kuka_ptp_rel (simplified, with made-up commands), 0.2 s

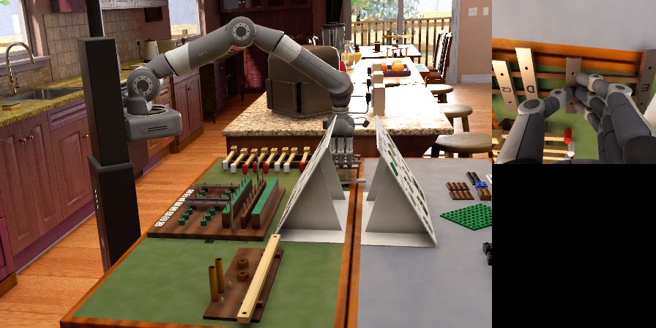R joints 22 60 -8 66 -9 63 77, 683 -308 53, 0 0 -100, -57 -82 0, 3, tips 0 -14 176, 30 12 178, 0 12 178, -30 12 179. Torso joints 788. Base. Camera -430 -1982 627, 38 88 -27, 91 -41 -6

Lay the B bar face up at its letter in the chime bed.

PTP_REL {A1 -0.07, A2 -0.89, A3 -0.17, A4 0.18, A5 -0.25, A6 0.88, A7 -0.33}
GRIP(0.5)
